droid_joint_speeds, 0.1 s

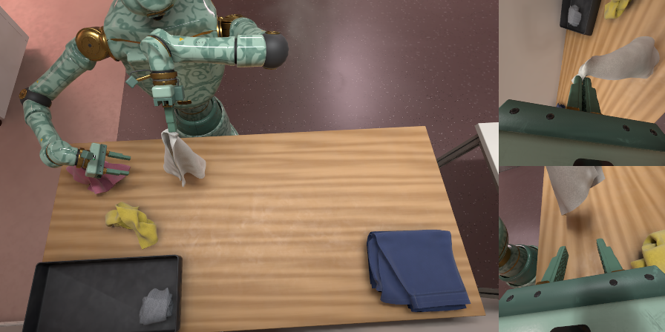R joints 50 61 -40 107 -88 79 -81, 466 -199 163, 5 81 -58, 100 -5 1, 49. L joints 133 21 -84 116 120 -116 41, 467 31 403, 70 -3 -71, -71 2 -70, 3. Torso joints 280. Base. Camera 882 211 1108, -36 3 -93, 10 99 0

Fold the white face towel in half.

[-0.05, -0.02, 0.04, 0.03, 0.06, -0.07, 0.01, 0.55, -0.12, 0.14, 0.14, 0.11, -0.11, 0.05, -0.24, 1.00, 0.000, 0.000, 0.000, 0.00]
